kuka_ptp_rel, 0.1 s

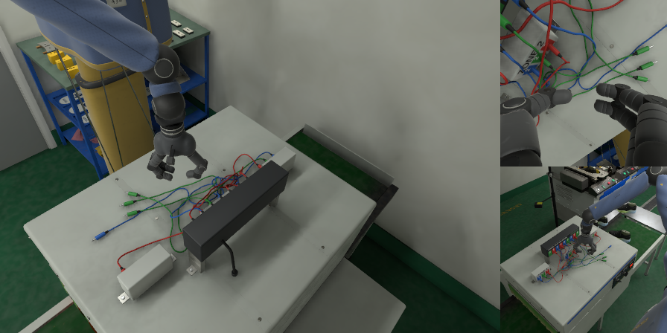R joints 128 33 -146 109 -47 17 -62, 760 -280 107, 5 2 -100, -76 -64 -5, 36, tips 0 -30 159, 15 29 160, -15 29 160. Torso joints 932. Base. Camera 1302 -660 887, -41 54 -74, 73 68 9

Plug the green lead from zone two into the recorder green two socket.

PTP_REL {A1 0.01, A2 0.81, A3 0.15, A4 0.64, A5 -1.57, A6 -0.25, A7 -10.13}
GRIP(36.3)
SET_torso({t1 -0.9})
